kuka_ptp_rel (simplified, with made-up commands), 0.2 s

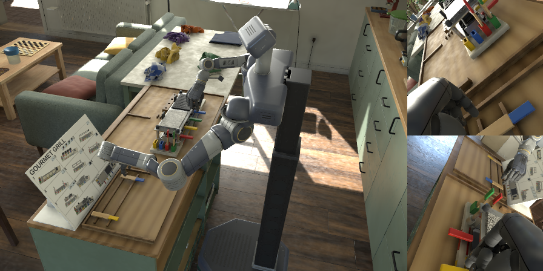R joints 83 85 -91 114 112 -65 -49, 362 -222 160, 0 0 -100, 26 96 0, 0, tips 21 44 80, 18 45 123, 6 43 75, -10 40 66, -23 39 59. L joints 45 69 -81 56 109 -78 -87, 554 225 66, 5 -7 -100, 0 100 -7, 18, tips 15 -24 124, 15 -71 125, 7 -43 74, -10 -40 66, -22 -40 59. Torso joints 608. Base. Camera -85 1356 1154, 20 -79 -58, -96 -27 3

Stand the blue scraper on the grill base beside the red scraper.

R: PTP_REL {A1 -0.07, A2 -0.03, A3 -0.03, A4 -0.12, A5 0.01, A6 -0.02, A7 -0.06}
L: PTP_REL {A1 6.86, A2 -2.70, A3 -0.62, A4 10.78, A5 -3.92, A6 5.44, A7 -0.15}
L: GRIP(18.4)
L: SET_little({little_x 0.8, little_y 1.0, little_z 1.6})
